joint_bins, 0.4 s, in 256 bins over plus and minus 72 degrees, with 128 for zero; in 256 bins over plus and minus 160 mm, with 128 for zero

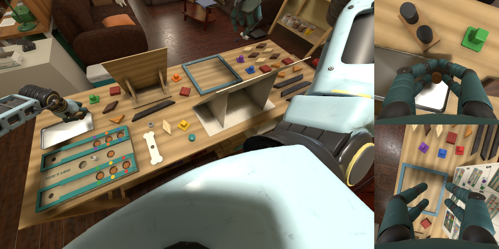R joints -42 134 30 62 -73 84 -10, 545 -531 291, 6 -34 -94, -98 -17 0, 32, tips 19 -24 131, 19 24 131, -19 24 131, -19 -24 131. L joints 91 34 -117 64 -99 50 -37, 669 285 40, 41 10 -91, 24 -97 0, 0, tips 19 9 128, 19 -6 127, -19 -17 131, -19 18 131. Torso joints 773. Base. Camera 114 -31 555, 42 -23 -88, -47 -88 0

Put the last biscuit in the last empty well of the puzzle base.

127 128 128 128 128 127 128 75 128 128 128 128 128 128 128 128 128 128 128 128 147 166 121 186 112 131 126 0 128 128 128 128 128 128 128 128 128 128 128 128 131 128 128 128
